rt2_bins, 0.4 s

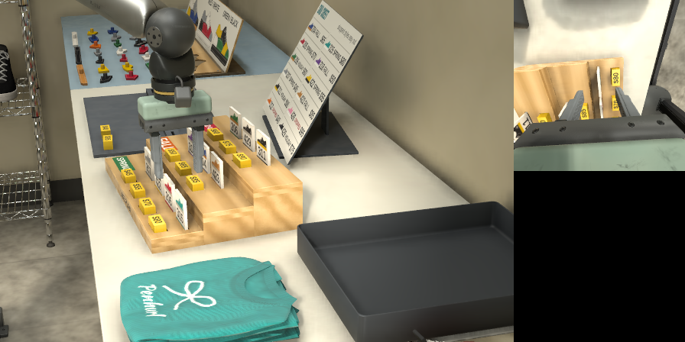R 565 -482 126, 0 1 -100, -99 -12 0, 55. Base. Camera 403 -1795 612, 20 91 -35, 97 -23 -2

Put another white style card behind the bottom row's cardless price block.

0 104 151 169 128 128 128 116 128 128 128
